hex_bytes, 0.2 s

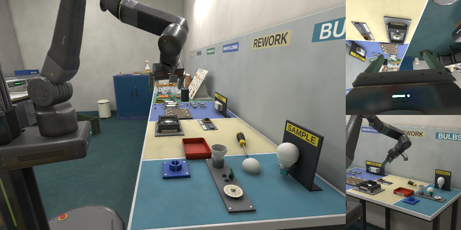R -33 111 761, -14 75 65, -96 4 -27, 110. Camera 1169, -1 29 96, 100 2 0

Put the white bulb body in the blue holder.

9237967CC7A08D666F000
